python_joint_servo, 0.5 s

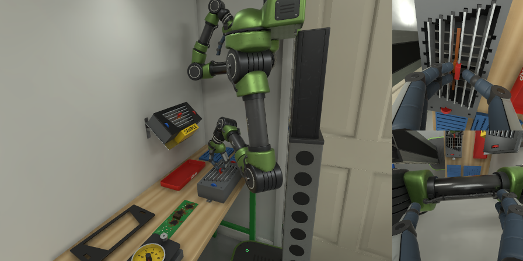R joints 2 80 130 1 111 -1, 253 -229 1514, 0 0 -100, 100 0 0, 126, tips 0 -75 146, 12 74 147, -12 74 147. L joints -54 -23 134 -24 -87 -136, 257 35 946, -12 1 -99, 99 -11 -12, 15, tips 0 16 145, 12 -15 146, -12 -15 147. Torso joints 708. Base. Camera -54 969 1471, 40 -86 -31, -92 -40 -7
right.servo_j([0.032, 1.390, 2.264, 0.022, 1.931, -0.017])
right.gripper.move(0.126)
right.move_thumb(0.000, -0.075, 0.146)
right.move_index(0.012, 0.074, 0.147)
right.move_middle(-0.012, 0.074, 0.147)
left.servo_j([-0.941, -0.396, 2.332, -0.417, -1.524, -2.378])
left.gripper.move(0.015)
left.move_thumb(0.000, 0.016, 0.145)
left.move_index(0.012, -0.015, 0.146)
left.move_middle(-0.012, -0.015, 0.147)
torso.move(0.708)
base.move(0.000, 0.000, 0.000)

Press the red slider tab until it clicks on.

left.servo_j([-1.054, -0.445, 2.386, -0.505, -1.533, -2.284])
left.move_index(0.012, -0.016, 0.146)
left.move_middle(-0.012, -0.015, 0.146)
